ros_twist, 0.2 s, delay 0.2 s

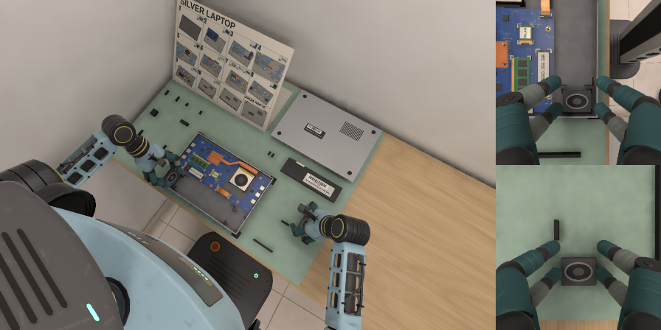R 367 -158 29, 0 42 -91, 100 0 0, 40, tips 19 -28 131, 19 28 131, -19 28 131, -19 -28 131. L 257 262 75, -3 -43 -90, -100 1 2, 38, tips 19 27 131, 19 -27 131, -19 -27 131, -19 27 131. Base. Camera 191 -127 916, 25 22 -94, 55 -83 -5

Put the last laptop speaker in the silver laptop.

right_twist: {linear: {x: 0.000, y: 0.000, z: 0.000}, angular: {x: 0.00, y: 0.00, z: 0.00}}
right_gripper: {position: 0.024}
right_thumb: {thumb_x: 0.000, thumb_y: 0.023, thumb_z: 0.000}
right_index: {index_x: 0.000, index_y: -0.021, index_z: 0.000}
right_middle: {middle_x: 0.000, middle_y: 0.019, middle_z: 0.000}
right_ring: {ring_x: 0.000, ring_y: -0.019, ring_z: 0.000}
left_twist: {linear: {x: 0.000, y: 0.000, z: 0.000}, angular: {x: 0.00, y: 0.00, z: 0.00}}
left_gripper: {position: 0.038}
left_thumb: {thumb_x: 0.000, thumb_y: 0.000, thumb_z: 0.000}
left_index: {index_x: 0.000, index_y: 0.000, index_z: 0.000}
left_middle: {middle_x: 0.000, middle_y: 0.000, middle_z: 0.000}
left_ring: {ring_x: 0.000, ring_y: 0.000, ring_z: 0.000}
cmd_vel: {linear: {x: 0.000, y: 0.000}, angular: {z: 0.00}}
